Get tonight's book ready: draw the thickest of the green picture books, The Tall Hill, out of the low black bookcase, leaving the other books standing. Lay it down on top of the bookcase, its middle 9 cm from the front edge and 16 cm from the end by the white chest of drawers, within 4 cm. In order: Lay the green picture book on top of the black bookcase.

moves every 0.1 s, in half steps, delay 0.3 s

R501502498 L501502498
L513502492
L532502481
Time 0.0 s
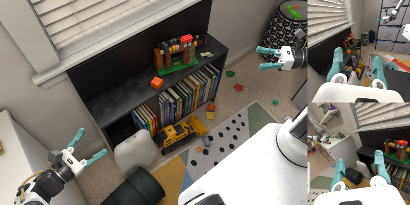C556 R579649389401507514514507599072e622578345 L449650318561507579573532440072e462598236

L554500468
L571500458
L572502456
L558502466
R500502500 L536502479
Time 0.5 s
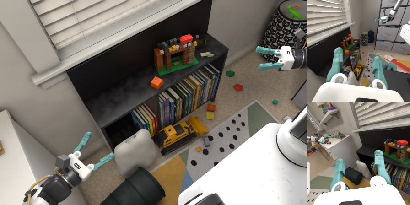C556 R579649389401507514514507599072e622578345 L456650314561507579573532440072e465595234

hold
hold
hold
hold
L501502498
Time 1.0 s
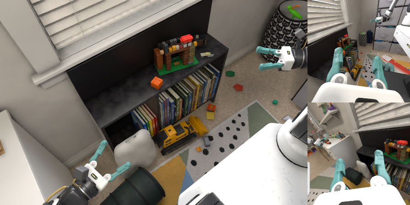C556 R579649389401507514514507599072e622578345 L466650308561507579573532440072e471590229

hold
L500504497
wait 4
R500508500 L500508500
R500516500e495506494 L500516500e507508498
R501528498e493518492 L500528500e508520496
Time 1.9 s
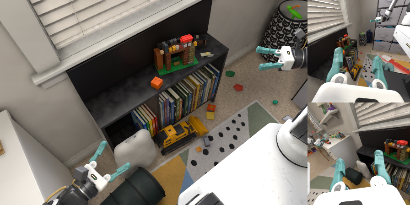C556 R579649389401507514514507599072e622578345 L466651308561507579573532440072e471590229

R501538498e492530491 L501538498e511530498
R501546498e493536492 L501546498e507534500
R500554500e497542498 L500554500e504542501
R502560501e500546500 L500560500e500546500
R502556501e497544498 L500556500e502542501
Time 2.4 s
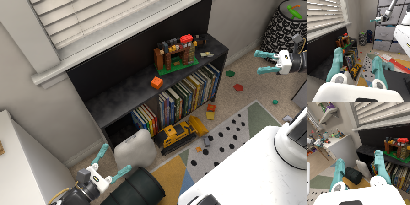C556 R579654389401507514514507599072e622582345 L466656308561507579573532440072e471595229

R500550500e495538494 L500548500e506536502
R501546498e493536492 L501546498e507534500
R501546498e493536492 L501546498e507534500
R501546498e493536492 L501548498e507536500
R500548500e495538494 L500548500e506538502
